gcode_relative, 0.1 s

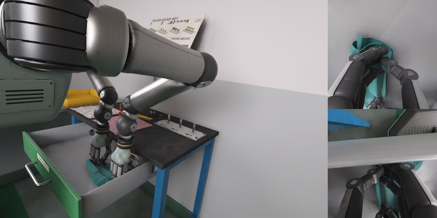R 345 -62 687, -3 1 -100, -100 -1 3, 0, tips 0 -5 143, 23 -3 144, 0 7 149, -23 -5 144. L 350 103 686, -2 1 -100, 100 -1 -2, 0, tips 0 7 145, 23 2 144, 0 -10 148, -23 1 145. Base. Camera -30 -536 1153, 76 60 -25, 64 -76 11

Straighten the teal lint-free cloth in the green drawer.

T1 G91 G1 X-1.0 Y0.2 Z1.6
T2 G91 G1 X-1.0 Y-0.7 Z1.8
